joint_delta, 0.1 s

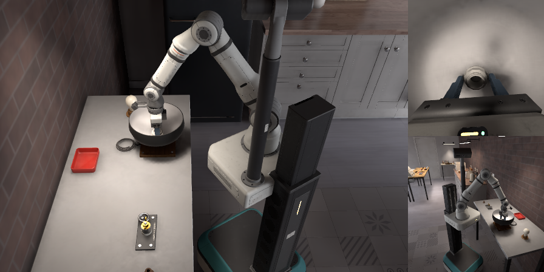R joints -42 32 118 0 30 159, 399 310 84, 0 0 -100, 90 -44 0, 60. Torso joints 568. Base. Camera -765 840 1191, 62 -42 -67, -54 -84 2

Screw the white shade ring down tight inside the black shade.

R499499503497494249500 B500500500
